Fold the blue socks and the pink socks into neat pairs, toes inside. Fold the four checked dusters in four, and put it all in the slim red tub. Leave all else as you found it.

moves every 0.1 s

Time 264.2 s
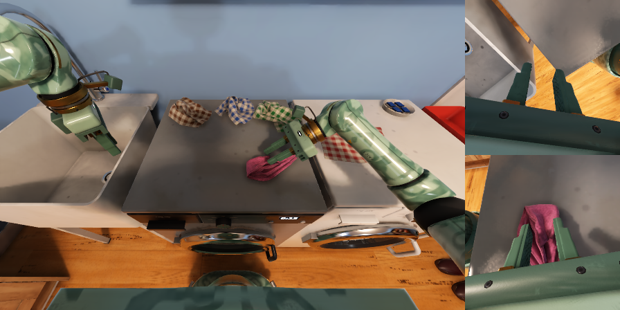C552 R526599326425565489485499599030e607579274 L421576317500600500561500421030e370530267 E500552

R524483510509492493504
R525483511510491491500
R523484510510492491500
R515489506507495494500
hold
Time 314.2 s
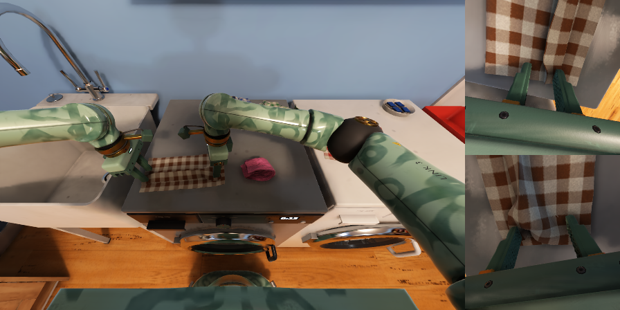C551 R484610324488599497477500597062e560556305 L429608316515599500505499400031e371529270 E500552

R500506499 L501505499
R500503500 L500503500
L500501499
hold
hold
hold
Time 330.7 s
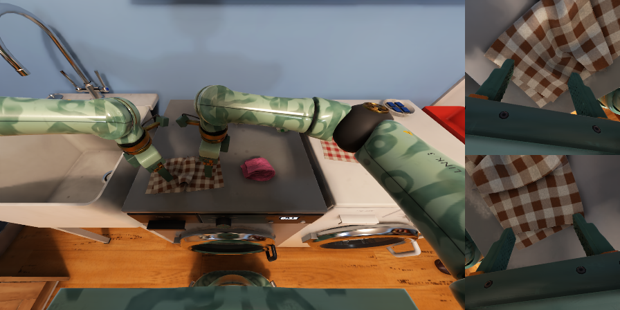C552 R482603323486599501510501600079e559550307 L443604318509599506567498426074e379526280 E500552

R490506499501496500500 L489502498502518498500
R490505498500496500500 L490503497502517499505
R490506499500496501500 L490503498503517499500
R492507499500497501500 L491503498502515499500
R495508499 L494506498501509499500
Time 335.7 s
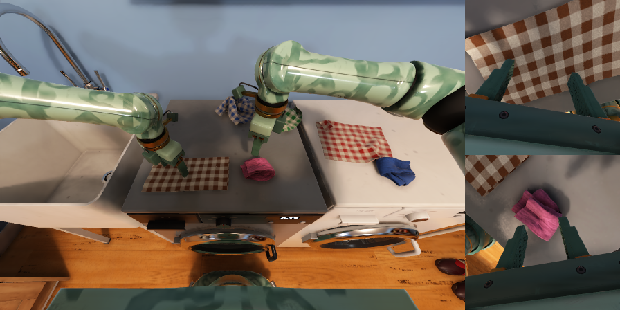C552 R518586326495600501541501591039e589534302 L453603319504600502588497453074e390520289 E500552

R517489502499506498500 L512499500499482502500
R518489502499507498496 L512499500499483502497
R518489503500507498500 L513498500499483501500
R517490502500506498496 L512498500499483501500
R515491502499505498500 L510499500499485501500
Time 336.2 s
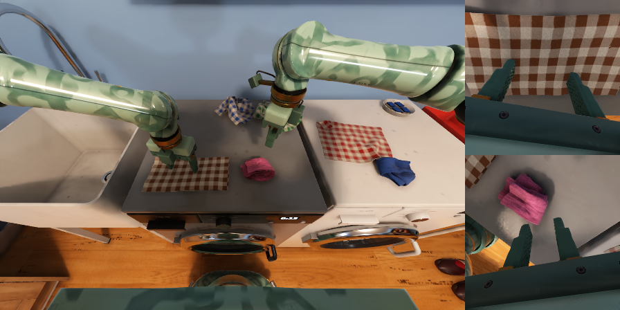C552 R527581328499600501551500586031e594529299 L459603319501600501599499483071e398516294 E500552

R513492502499504499500 L509499500499488501500
R509494501500504499500 L507499500499491501500
R507496500 L504499500499494500500
L502499499500497500500
L500499499500499500500
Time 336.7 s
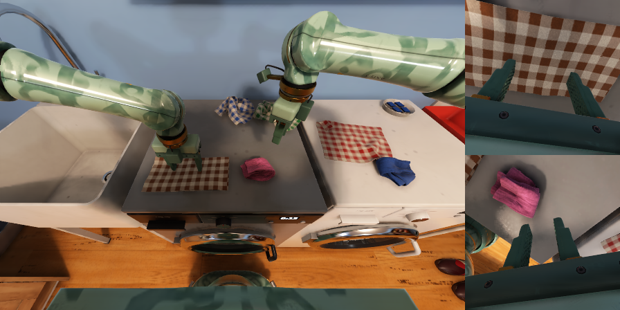C552 R531579329500600500555500584031e597526297 L462602319500600500600500496071e402515296 E500552

hold
L500500500
hold
L500505500500499500500
L499510500500498500500
L498514500500498500500
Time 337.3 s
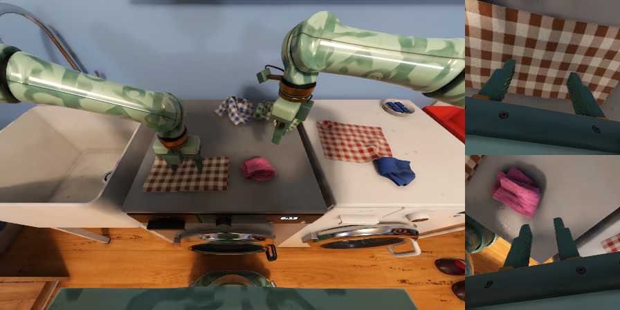C552 R531579329500600500555500584031e597526297 L462605320500600500600500498071e402516296 E500552

L497514500500498500500
L498511500
L500507500
L500505500
L500504500
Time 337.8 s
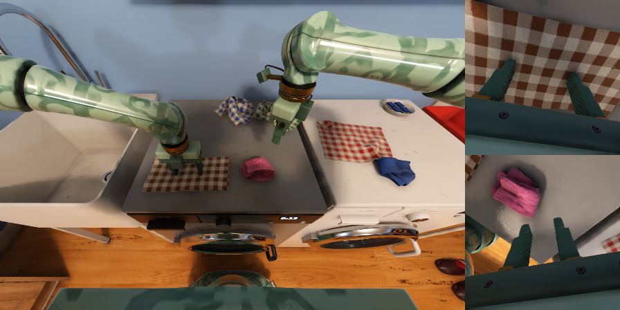C552 R531579329500600500555500584031e597526297 L461610320500600500600500499071e403520298 E500552

L500503500501500500497
hold
L500503499
hold
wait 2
L500503499499500499503
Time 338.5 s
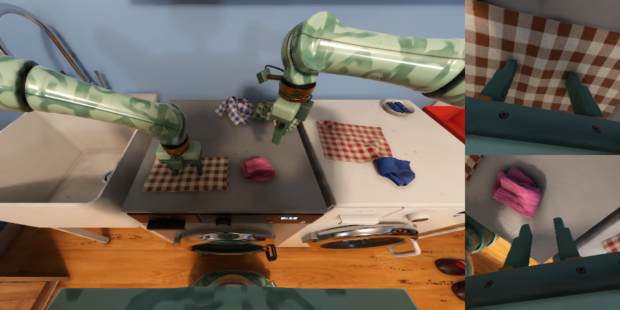C551 R531579329500600500555500584031e597526297 L461610320499600501600501499068e403519298 E500552

hold
hold
L499503499500500499497
L499503500500500499490
L500503500
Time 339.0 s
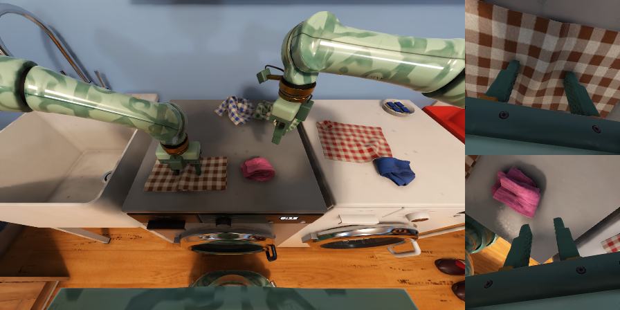C551 R531579329500600500555500584031e597526297 L461610320500600500600500499061e403520298 E500552

L501503499500500500491
L500503499500500500490
L500502499500500499493
hold
hold
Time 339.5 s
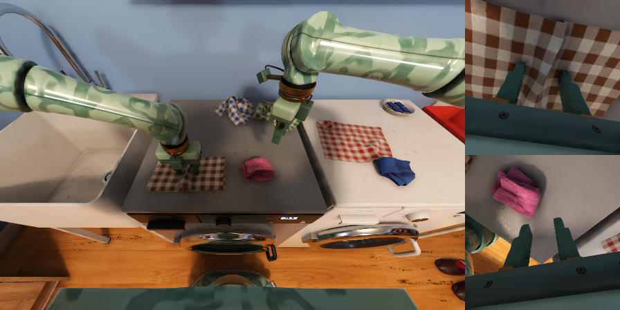C551 R531579329500600500555500584031e597526297 L461610320500600501600500499046e403519298 E500552

L500502499499500500492
hold
hold
hold
L500502499500500499492
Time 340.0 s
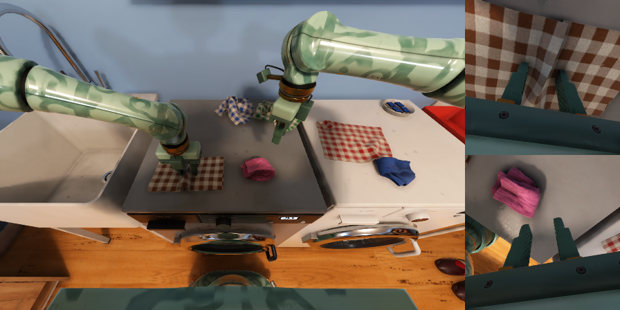C551 R531579329500600500555500584031e597526297 L461610320500600500600500499030e403519298 E500552

L500501499
hold
hold
L500501500500500500492
hold
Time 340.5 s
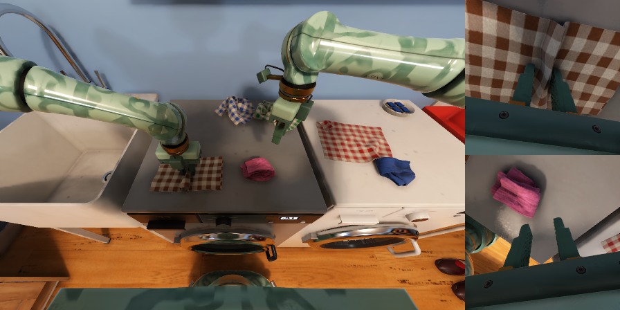C551 R531579329500600500555500584031e597526297 L461610320500600500600500499022e403520298 E500552

hold
hold
L500501499500500500491
hold
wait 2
L500501499500500500494
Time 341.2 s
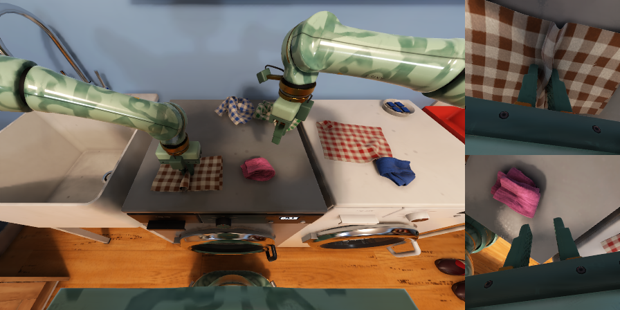C551 R531579329500600500555500584031e597526297 L461610320500600500600500499014e403519298 E500552

L500500499
hold
hold
L500500500500500500495
hold
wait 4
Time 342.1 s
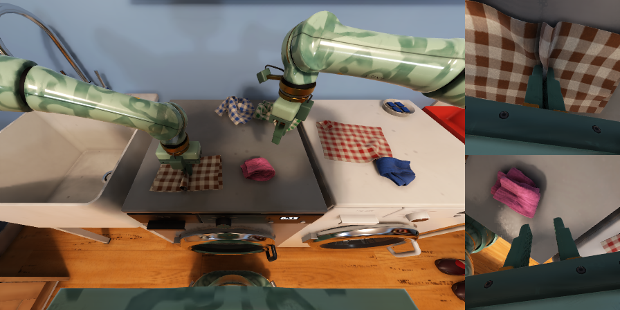C552 R531579329500600500555500584031e597526297 L461610320500600500600500499003e403519298 E500552

L500491499
L500482499
L500478500
L500480500
L500488499
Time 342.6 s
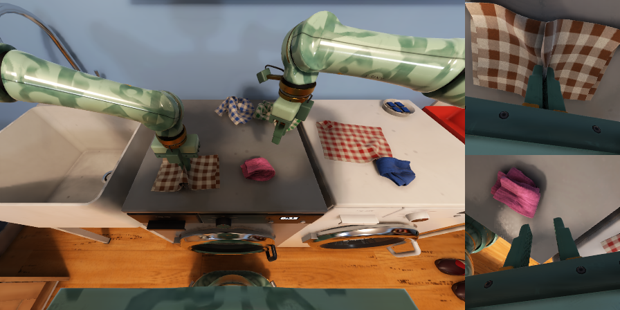C551 R531579329500600500555500584031e597526297 L461602320500600501600500499003e402515296 E500552

L500495499
hold
hold
L500500500
L501497500
L502492500
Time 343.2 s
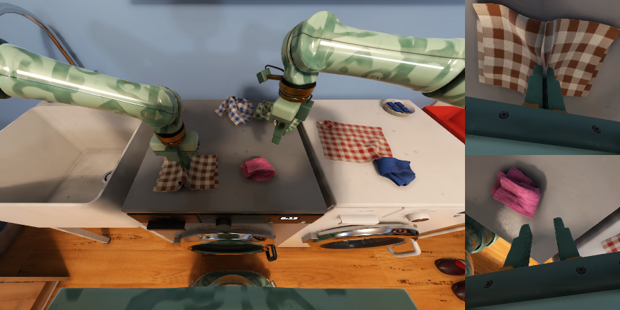C552 R531579329500600500555500584031e597526297 L461601320500600500600500499003e402514295 E500552

L503486499
L504481499
L505477499
L505477500
L505477500
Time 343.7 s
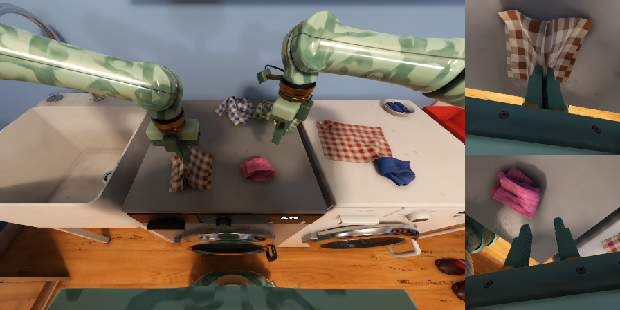C552 R531579329500600500555500584031e597526297 L464590320500600501600500499003e402508293 E500552

L505477500
L505479499
L504481499
L503485500
L502490500
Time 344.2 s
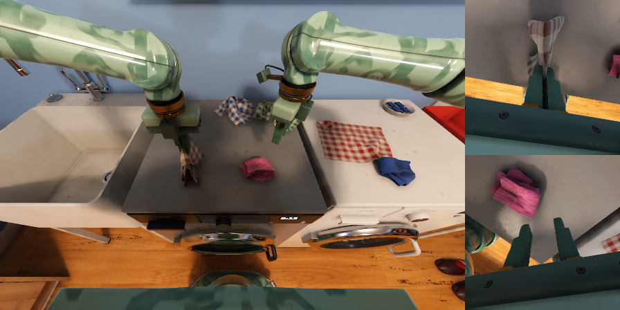C552 R531579329500600500555500584031e597526297 L466580320500600500600500499003e404502291 E500552

L502494499
L501497499
hold
hold
hold
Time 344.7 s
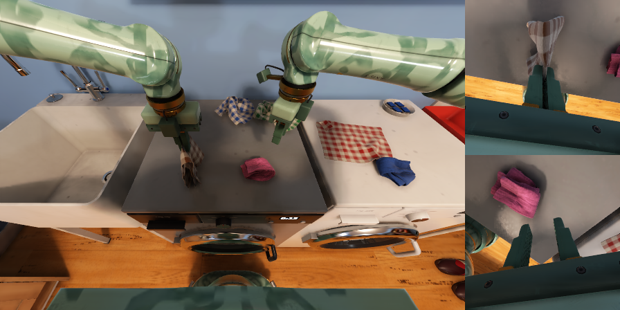C552 R531579329500600500555500584031e597526297 L466579320500600500600500500003e404501291 E500552

hold
hold
hold
hold
hold
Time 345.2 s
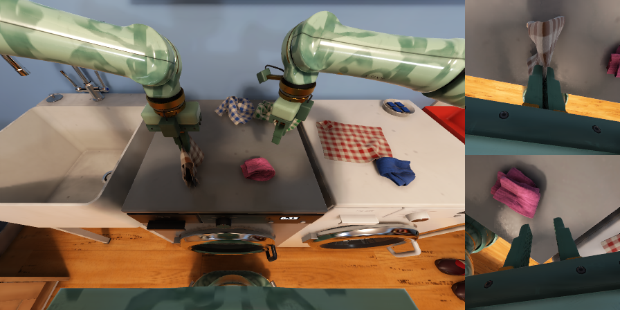C552 R531579329500600500555500584031e597526297 L466579320500600500600500500003e404502291 E500552

hold
hold
hold
hold
hold
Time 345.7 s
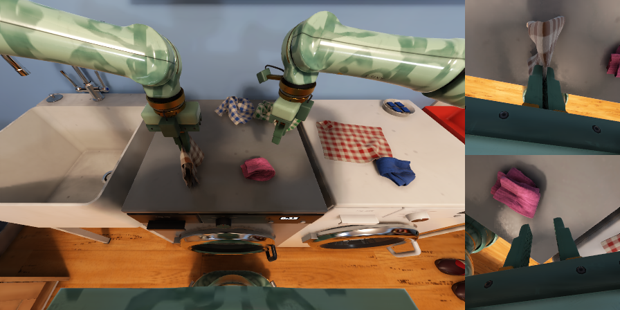C552 R531579329500600500555500584031e597526297 L466579320500600500600500500003e404502291 E500552

hold
hold
hold
hold
hold
L500499501500501500500
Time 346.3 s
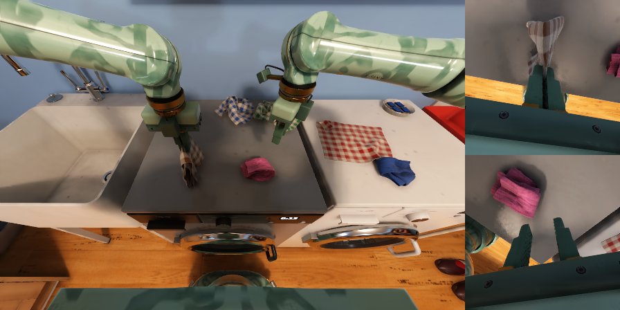C552 R531579329500600500555500584031e597526297 L466579320500600500600500499003e404502291 E500552

L498499507501505500500
L495498513502509500500
L492497521503513501500
L490497527504516502500
L490497529504518502500
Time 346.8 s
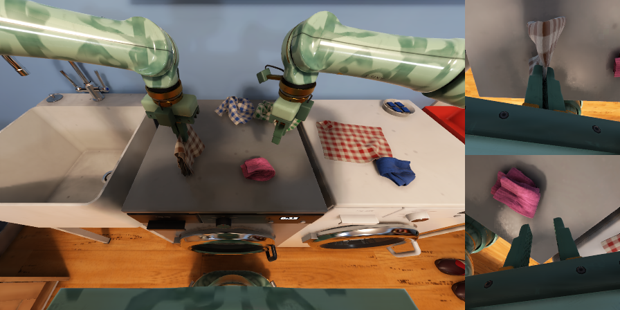C552 R531579329500600500555500584031e597526297 L462578330498600505597503478003e403505292 E500552

L490497529504519501500
L489497529505518501500
L489497530505518502500
L490496530505518502500
L491496529505519502500
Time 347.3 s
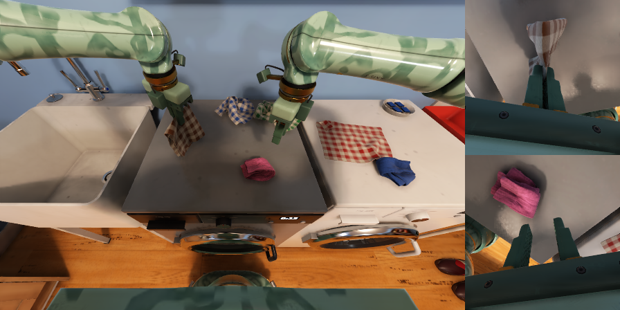C552 R531579329500600500555500584031e597526297 L457576346498599512584508447003e402511294 E500552

L489497529505519502500
L489497529504518502500
L490497530504518502500e502508503
L491497529505518502500
L491498530507518503500
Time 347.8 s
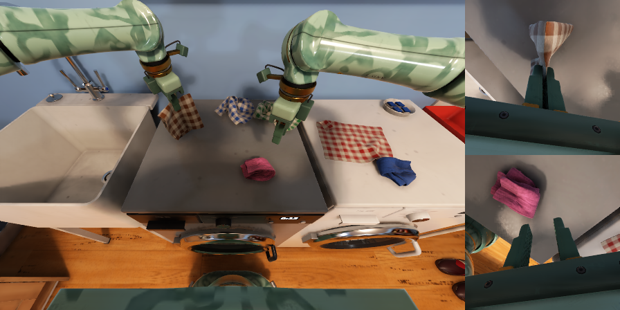C552 R531578328500600500555500584031e597526297 L451575362500598520562516423003e403516297 E500552

L492500530508517504500
L493501531508516505500
L493501531508516506500
L493501531509516506500
L493500531509517506500
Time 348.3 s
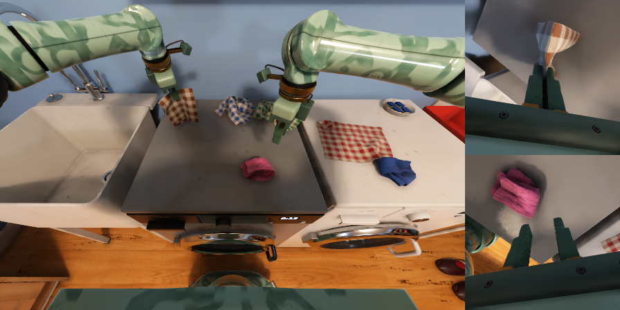C552 R531578328500600500555500584031e597526297 L447576379498594533534532411003e407523300 E500552

L493501530509516506500
L493501530509516506500
L493501531509516506500
L493502528508516506500
L495505513507512504500e498504500
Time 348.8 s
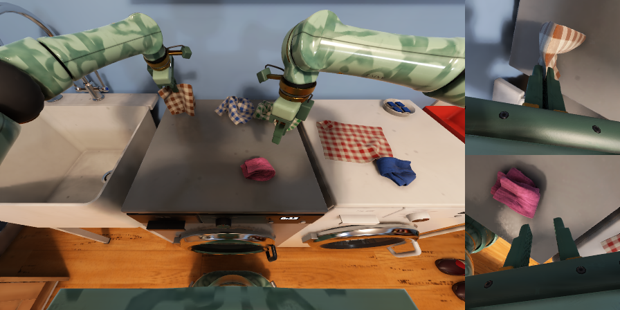C552 R531578328500600500555500584031e597526297 L444577393499590544506544411003e412529303 E500552

L497509495505507502500e484502495
L499513479502504501500e475502490
L500516470e473502488
R500499500 L500517467500500500500
L500518467501500500500
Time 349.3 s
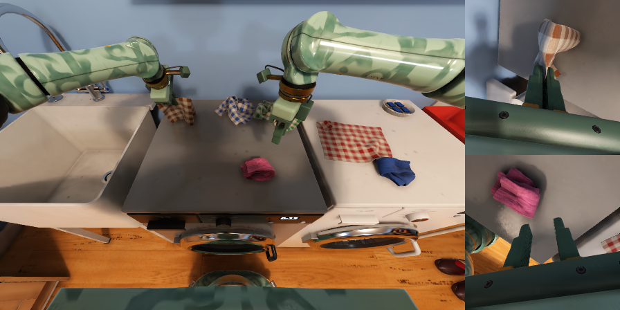C552 R531579329500600500555500584031e597526297 L443585382500587549499549413003e401530298 E500552

L500520467502500500500
L500521469503500500500
L499521469504500500500
L499521469505500500500
L500522470505500500500
